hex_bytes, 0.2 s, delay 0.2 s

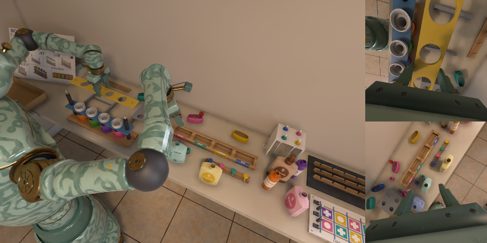R 24 569 537, 38 91 13, 34 0 -94, 63. L -361 718 835, 0 100 1, 43 -1 90, 57. Base. Camera 902, 6 74 67, 100 -8 0

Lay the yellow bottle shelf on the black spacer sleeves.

8008008008008008006D57C77C37C08008008008F9800800800
